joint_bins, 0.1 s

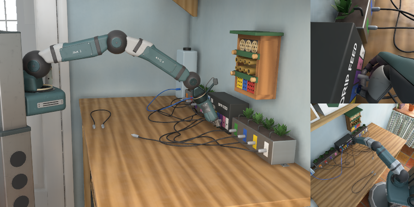R joints 39 68 55 28 111, 688 -467 35, 80 8 -59, -43 -61 -66, 0, tips 14 38 105, 18 59 109, 6 45 63. Torso joints 649. Base. Camera -628 -1430 479, 67 71 -22, 73 -69 2

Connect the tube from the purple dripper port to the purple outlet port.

128 127 130 127 128 0 128 128 128 128 128 128 128 128 128 128 128 128 128
